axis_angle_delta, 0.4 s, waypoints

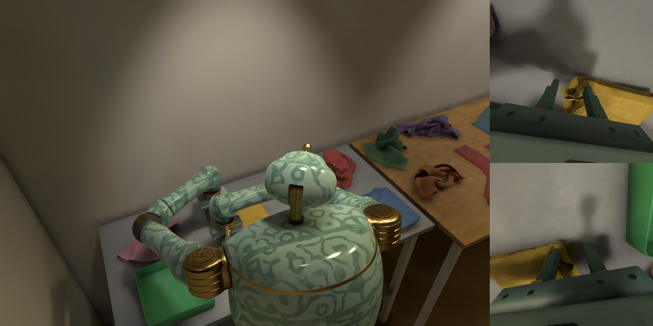R 384 142 48, 0 0 -100, -14 99 0, 46. L 538 159 50, 1 0 -100, 14 -99 0, 47. Base. Camera -472 246 1152, 75 -16 -64, -26 -96 -6

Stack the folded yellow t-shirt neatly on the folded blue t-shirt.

right position: 0.4 -2.1 1.6; rotation: -0.51 0.86 0.04 0.1; gripper: 5.5
left position: 0.4 -2.4 1.6; rotation: 0.24 0.90 0.36 0.2; gripper: 5.5
base: 0.0 0.0 0.0
